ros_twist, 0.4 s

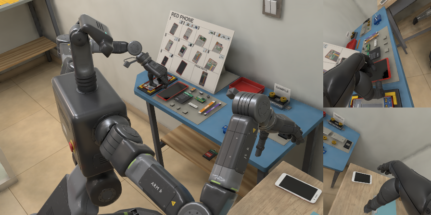R 428 -425 248, 0 0 -100, 100 0 0, 96, tips 15 -12 123, 21 106 124, 4 106 125, -13 107 122, -28 104 102. L 409 326 34, 4 -6 -100, -52 85 -8, 16, tips 17 -24 106, 17 -68 107, 6 -44 74, -10 -40 66, -21 -39 60. Base. Camera -128 -988 993, 30 74 -60, 88 -45 -12

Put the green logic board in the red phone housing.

right_twist: {linear: {x: 0.001, y: 0.000, z: 0.000}, angular: {x: 0.00, y: 0.00, z: 0.00}}
right_gripper: {position: 0.096}
right_thumb: {thumb_x: 0.000, thumb_y: 0.000, thumb_z: 0.000}
right_index: {index_x: 0.000, index_y: 0.000, index_z: 0.000}
right_middle: {middle_x: 0.000, middle_y: 0.000, middle_z: 0.000}
right_ring: {ring_x: 0.000, ring_y: 0.000, ring_z: 0.000}
right_little: {little_x: 0.000, little_y: 0.000, little_z: 0.000}
left_twist: {linear: {x: 0.068, y: -0.088, z: -0.001}, angular: {x: 0.03, y: 0.03, z: 0.69}}
left_gripper: {position: 0.019}
left_thumb: {thumb_x: 0.000, thumb_y: 0.000, thumb_z: 0.000}
left_index: {index_x: 0.001, index_y: -0.010, index_z: 0.001}
left_middle: {middle_x: 0.000, middle_y: 0.000, middle_z: 0.000}
left_ring: {ring_x: 0.000, ring_y: 0.000, ring_z: 0.000}
left_little: {little_x: 0.000, little_y: 0.000, little_z: 0.000}
cmd_vel: {linear: {x: 0.000, y: 0.000}, angular: {z: 0.000}}
